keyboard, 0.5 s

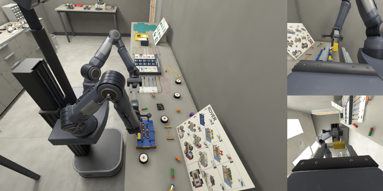R -35 634 602, -5 0 100, 0 100 0, 62. L -36 637 669, 6 0 -100, -100 0 -6, 40. Base. Camera 853, 3 71 70, 100 -4 0

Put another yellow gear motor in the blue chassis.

R> x10 L> a1 f1 s36 q1
